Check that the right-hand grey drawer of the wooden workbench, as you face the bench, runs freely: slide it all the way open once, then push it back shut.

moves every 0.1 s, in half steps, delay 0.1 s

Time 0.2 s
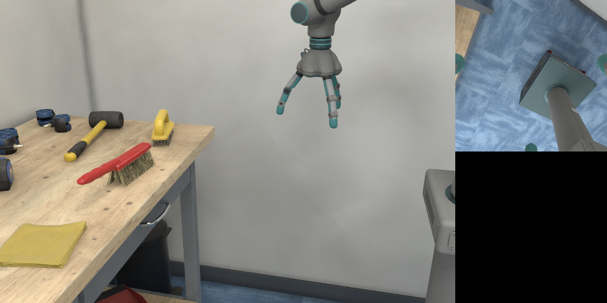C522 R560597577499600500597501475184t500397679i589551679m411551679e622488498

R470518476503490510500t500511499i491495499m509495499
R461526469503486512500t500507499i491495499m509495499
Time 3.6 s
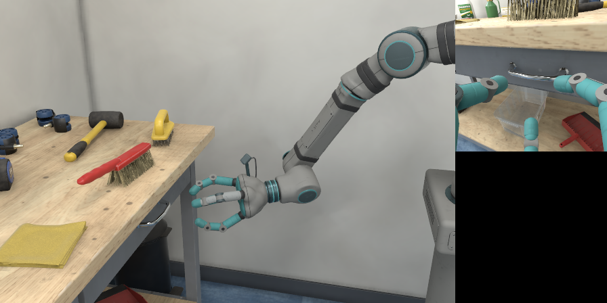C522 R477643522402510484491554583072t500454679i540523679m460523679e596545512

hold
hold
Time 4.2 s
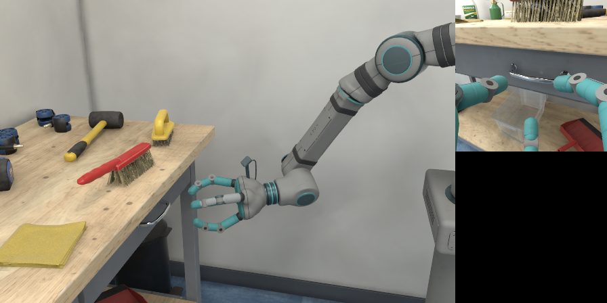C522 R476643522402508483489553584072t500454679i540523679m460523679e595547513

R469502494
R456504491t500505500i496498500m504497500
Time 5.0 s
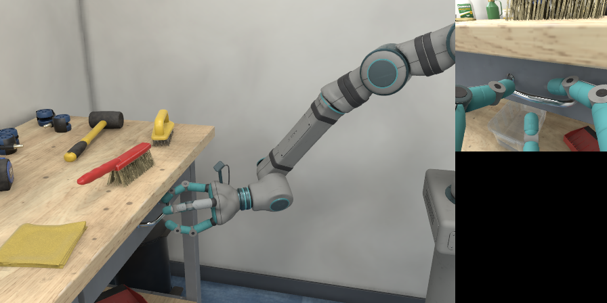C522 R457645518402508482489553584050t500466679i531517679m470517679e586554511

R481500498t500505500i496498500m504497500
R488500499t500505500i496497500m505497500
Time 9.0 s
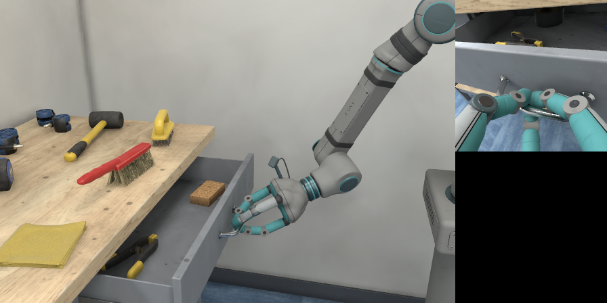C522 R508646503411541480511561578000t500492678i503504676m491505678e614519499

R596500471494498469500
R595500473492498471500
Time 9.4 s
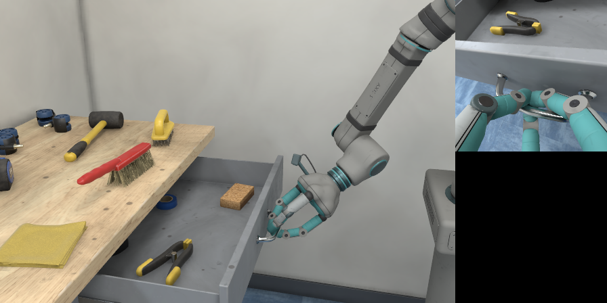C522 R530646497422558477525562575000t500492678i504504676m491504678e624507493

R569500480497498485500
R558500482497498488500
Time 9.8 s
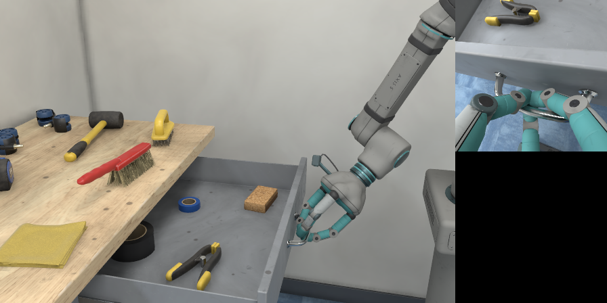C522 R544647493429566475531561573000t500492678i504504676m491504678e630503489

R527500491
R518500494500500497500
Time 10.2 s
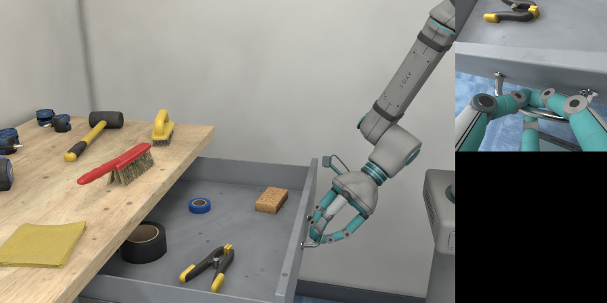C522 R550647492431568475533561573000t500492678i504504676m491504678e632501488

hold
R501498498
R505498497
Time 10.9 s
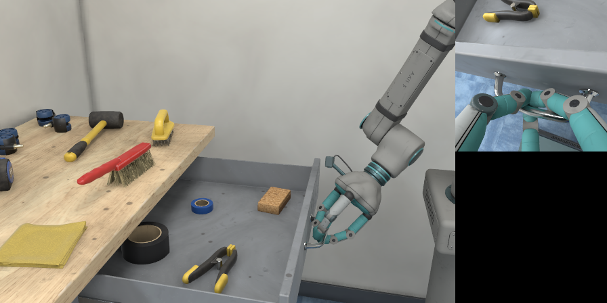C522 R552647491431568475533560573000t500492678i504504676m491504678e633501487

R511498496
R514500496
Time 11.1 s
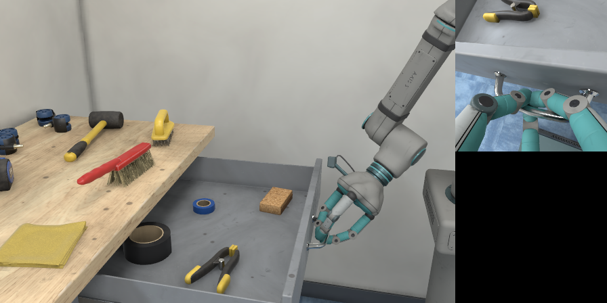C522 R552647491431568475533561572000t500492678i504504676m491504678e634501487

R500500500500500500500
hold
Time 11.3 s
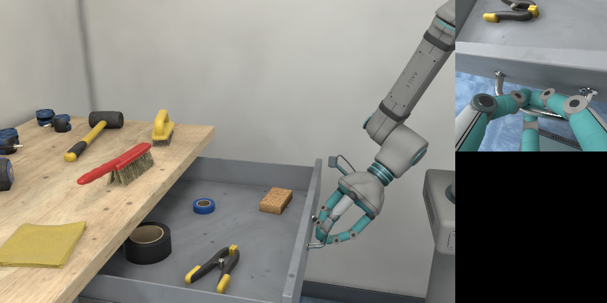C522 R552647491430567475533561572000t500492678i504504676m491504678e633501487

hold
hold
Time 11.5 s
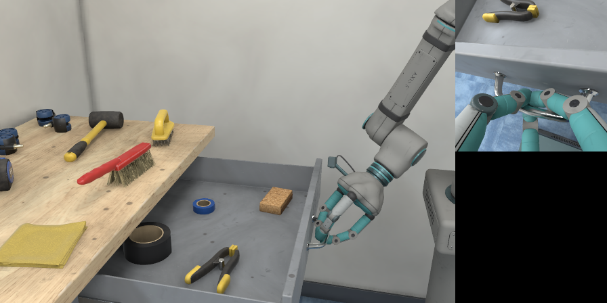C522 R552647491431568475533561572000t500492678i504504676m491504678e633501487

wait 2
R494500501
R488500503t500518487i480487482m524487480
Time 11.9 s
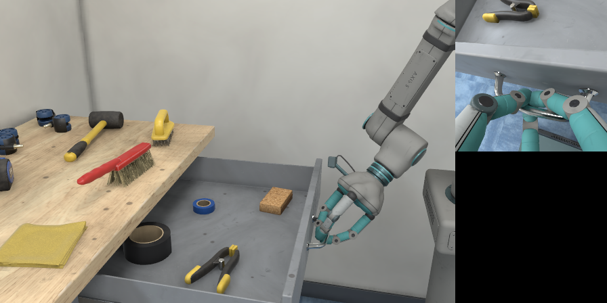C522 R552647491431568475533561572000t500492678i504504676m491504678e633501487

R478498505t500498496i501499495m505499493
R468496508500498503500t500483500i519509502m487509500
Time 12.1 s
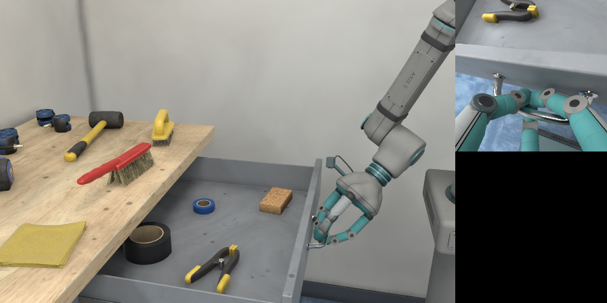C522 R550647492431568475533561572000t500491678i504504675m490504677e632501488

R459498511501498506500t500485500i522512504m483512502
R441496517503500510500t500482503i527513507
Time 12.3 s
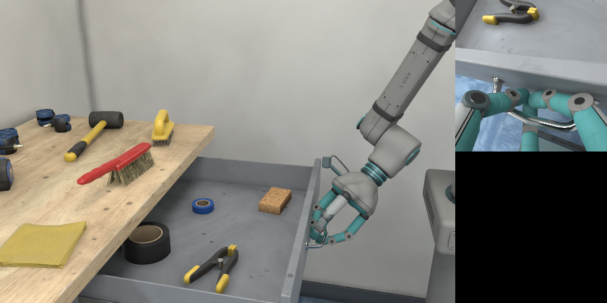C522 R547647492430567474532561573013t500479677i506506671m482510677e630502489

R427496524504500514500i529513508
R416496526505500517500i527511507
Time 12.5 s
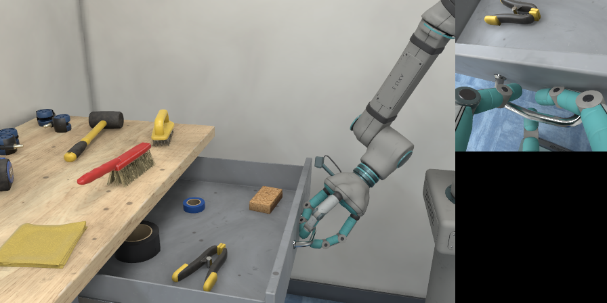C522 R540647494427564476529561573035t500471679i518514676m474515679e627505491

R408496527505500522500i523508505
R401494529507500526500i519505504
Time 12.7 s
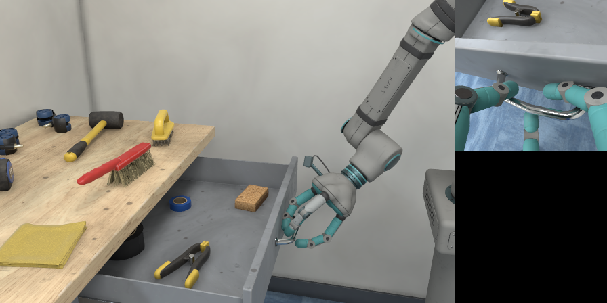C522 R531647496423559477525562574043t500469679i527518678m474515679e622509494

R398494532509500530500
R397494531510500533500i515501504
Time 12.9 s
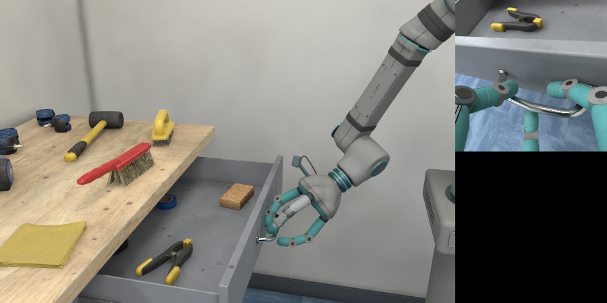C522 R520647499417552478519562576045t500469679i529520678m473516679e618514497

R397494531510500533500i513500504
R398494529510500533500i512499504
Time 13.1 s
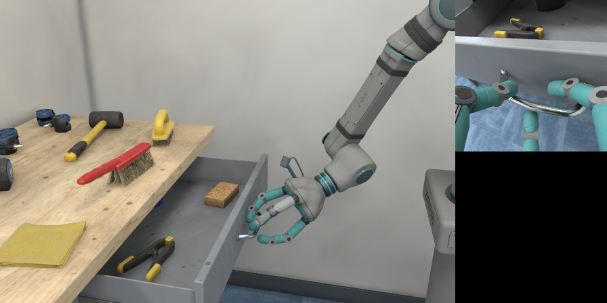C522 R509646503412542479511561578046t500469679i531519679m473516679e612521500

R401496529508500532500i510499503
R402498527508500532500i508499503
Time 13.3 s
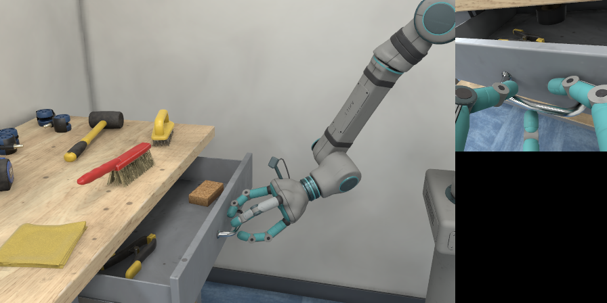C522 R498646506407532480504560580046t500469679i533518680m473516679e607528503

R405500527508502529500i506499502
R408500527507502526500i506499502
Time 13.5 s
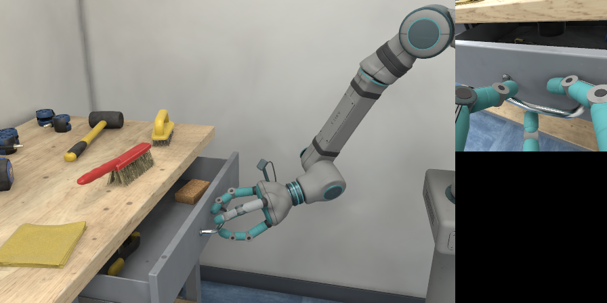C522 R487646509404523481498558582045t500469679i531516680m473516679e601536506

R410498524507500523500i505500502
R414498522505500519500i505500502
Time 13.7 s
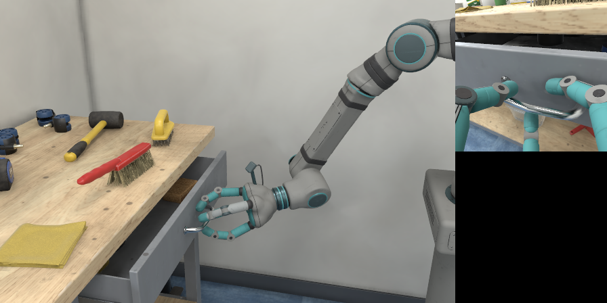C522 R478646511403515482493555583044t500469679i530515679m473516679e596543508

R423498521503500512500
R432498518504500508500i506501503
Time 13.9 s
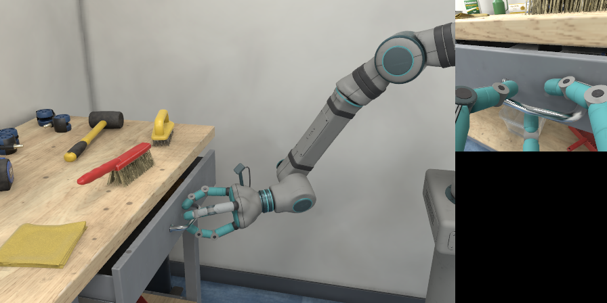C522 R469645513402510482490554584043t500469679i529514679m473516679e591548509

R442498515i505502503
R449498513
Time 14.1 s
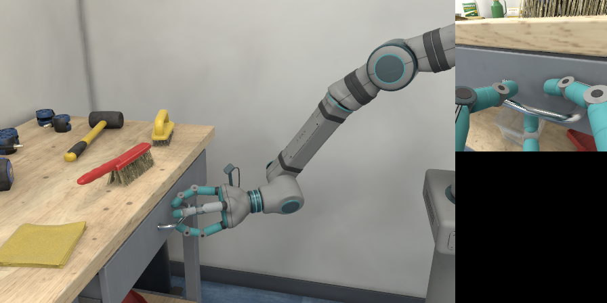C522 R463645515402508482489553584043t500469679i528514679m473516679e588552510

R457498512i505502502
R464500510i505503502
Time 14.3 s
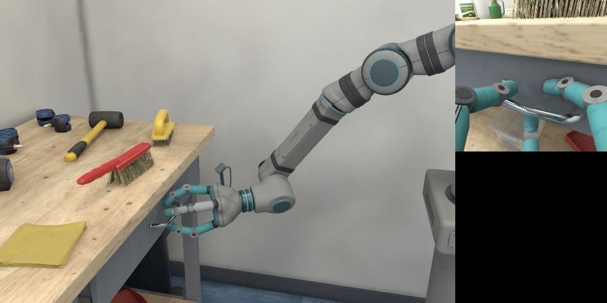C522 R458645516402508482489553584042t500469679i528514680m473516679e586553511

R471500508
R478500505i505504502
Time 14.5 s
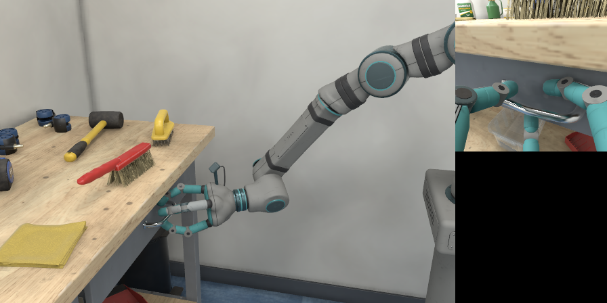C522 R455645517402508482489553584043t500469679i528514680m473516679e585555511

R485500503
R492504501i498500499
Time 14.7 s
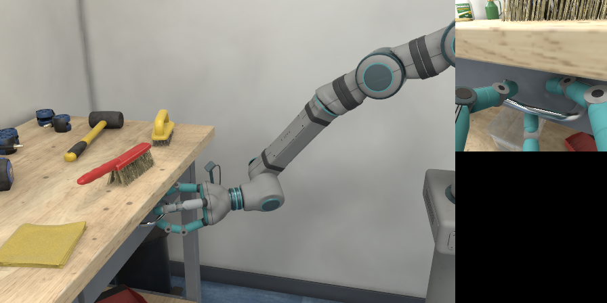C522 R453645518402508482489553584045t500469679i531516681m473516679e584556511

Ri497500499
Ri497501499
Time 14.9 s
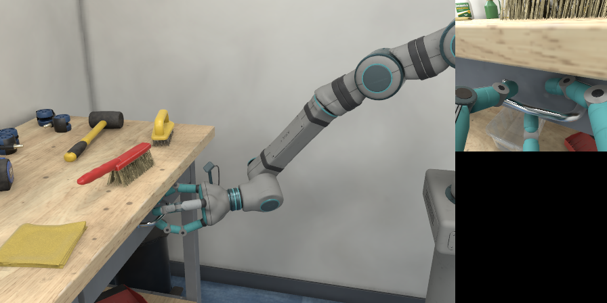C522 R452645518402508482489553584043t500469679i529515680m473516679e583556511

Ri497501499
Ri498501499
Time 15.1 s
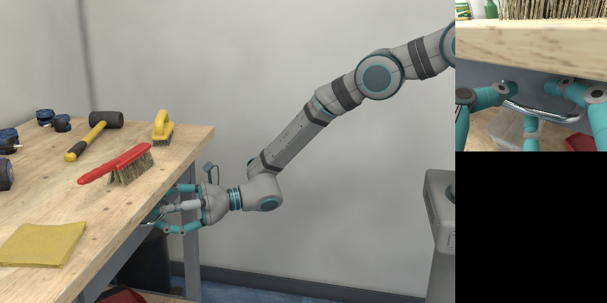C522 R452645518402508482489553584042t500469679i527515679m473516679e583556511

R503500500t500496500i502503500m496502500
R516498502t500484500i514508500m486508500
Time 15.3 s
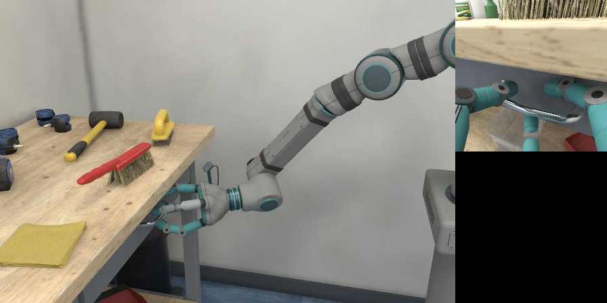C522 R452645518402508482489553584043t500469679i527516679m473516679e583556511

R532498505t500482500i516509500m484509500
R553496511
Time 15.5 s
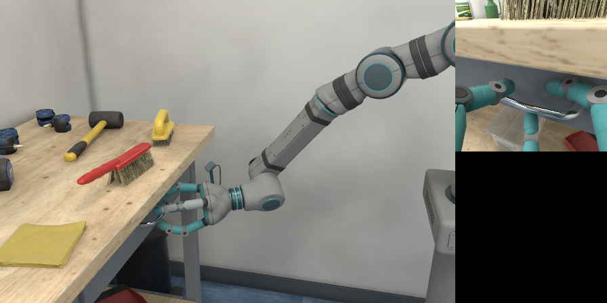C522 R456645519402508482489553584066t500456679i536522679m463521679e585554511

R571494513
R584492516i503501500
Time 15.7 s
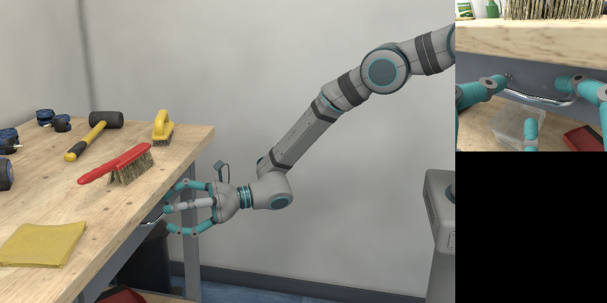C522 R463644520402509482489553584078t500451679i542525679m458524679e589551512

R589494516
R583494514499500502500
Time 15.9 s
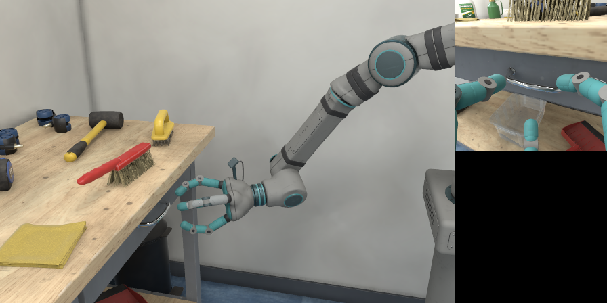C522 R473643522402509482490553584079t500451679i543525679m457525679e593547513

R570494512
R549496508e514482511
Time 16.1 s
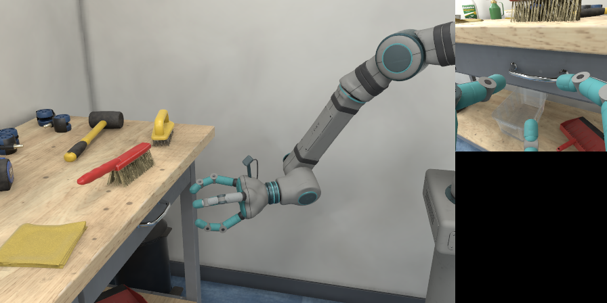C522 R481643523402508483490553584079t500451679i543525679m457525679e597545513

R531498506
R513498503
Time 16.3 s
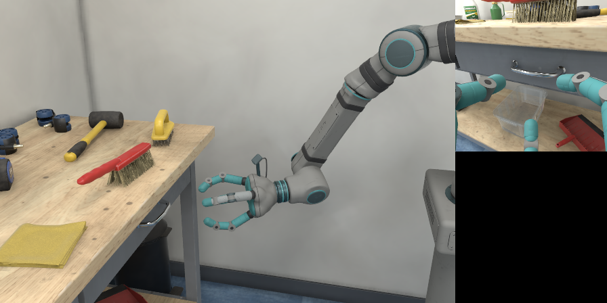C522 R485643524402508483490553584079t500451679i543525679m457525679e598543515

R504498501
hold
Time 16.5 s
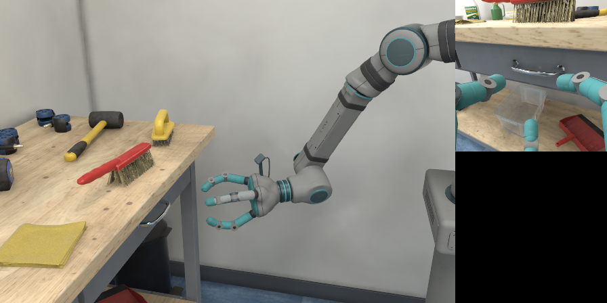C522 R485642524402508482489553584079t500451679i543525679m457525679e598543515

hold
hold
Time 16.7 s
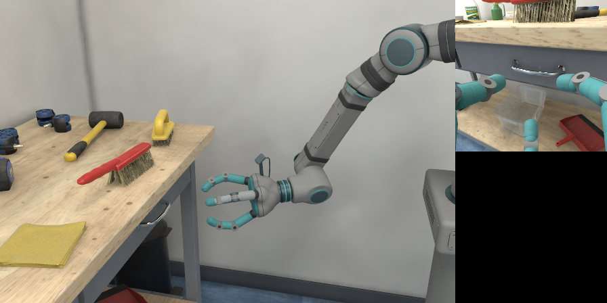C522 R485643524402508482489553584079t500451679i543525679m457525679e598543515

hold
hold
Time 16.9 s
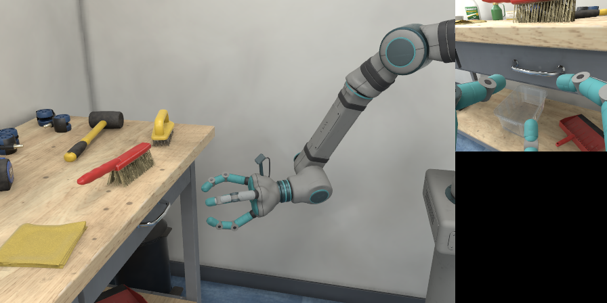C522 R485643524402508482489553584079t500451679i543525679m457525679e598543515

hold
hold
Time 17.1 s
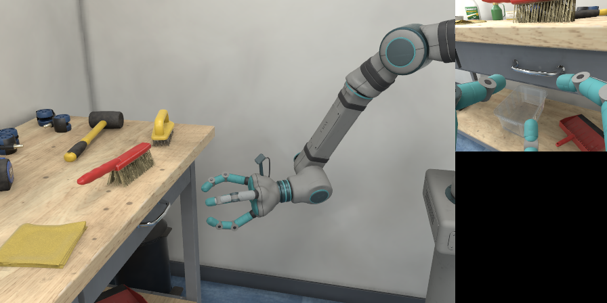C522 R485643524402508482489553584079t500451679i543525679m457525679e598543515

hold
hold
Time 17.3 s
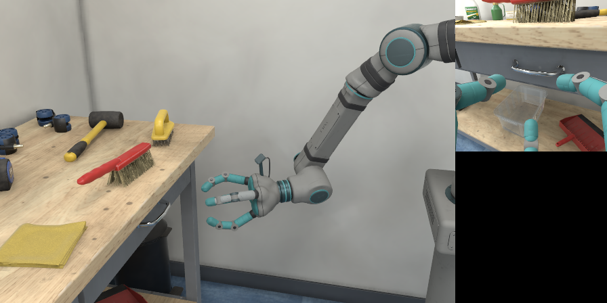C522 R485643524402508482489553584079t500451679i543525679m457525679e598543515

done
